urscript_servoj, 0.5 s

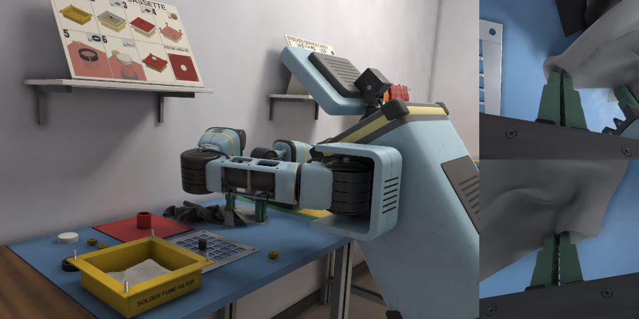R joints 122 15 -91 91 -92 89 -92, 513 -18 15, 1 0 -100, -21 -98 0, 4. L joints 123 25 -81 92 90 -99 67, 543 100 78, 0 -1 -100, 1 -100 1, 2. Torso joints 305. Base. Camera -293 997 410, 66 -74 -15, -74 -67 4
servoj([2.1285, 0.2622, -1.5828, 1.5938, -1.6076, 1.5485, -1.6022]) # right
rq_move(245) # right
servoj([2.1415, 0.4423, -1.4102, 1.6006, 1.5678, -1.7211, 1.1656]) # left
rq_move(251) # left
set_torso([0.305])
set_base([0.000, 0.000, 0.0000])

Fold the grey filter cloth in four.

servoj([2.1260, 0.2570, -1.5866, 1.5821, -1.6017, 1.5569, -1.6085]) # right
rq_move(255) # right
servoj([2.1421, 0.4414, -1.4105, 1.5990, 1.5675, -1.7220, 1.1648]) # left
rq_move(255) # left
